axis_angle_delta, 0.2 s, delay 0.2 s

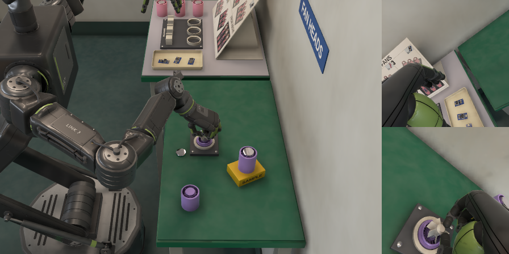R 516 -125 46, 0 1 -100, 100 -6 0, 2, tips 14 32 107, 19 55 109, 7 44 63, -10 43 56, -22 42 51. L 379 268 274, 0 0 -100, -100 0 0, 96, tips 15 12 123, 21 -106 124, 4 -106 125, -13 -107 122, -28 -104 102. Camera 447 -1042 952, 2 73 -69, 100 -3 0

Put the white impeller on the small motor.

right position: -0.2 0.2 -2.3; rotation: -0.49 0.86 0.13 0.9; gripper: 0.0; thumb: 0.6 2.0 -1.4; index: 0.5 -2.3 -1.6; middle: 0.0 0.0 0.0; ring: 0.0 0.0 0.0; little: 0.1 -0.1 0.0
left position: 0.0 0.0 0.0; rotation: -0.20 0.98 0.00 0.1
